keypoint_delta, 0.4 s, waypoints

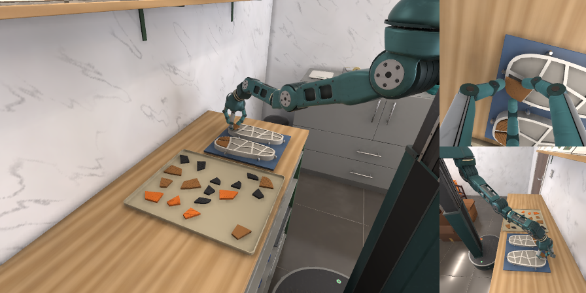R 67 558 1151, -7 98 17, 73 17 -66, 37, tips 0 -25 152, 24 14 152, -24 14 152. Base. Camera 622, 0 51 86, 100 -1 0

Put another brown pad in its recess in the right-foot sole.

R503509499509504490488499509t500502499i497499499m503500499 B500500500
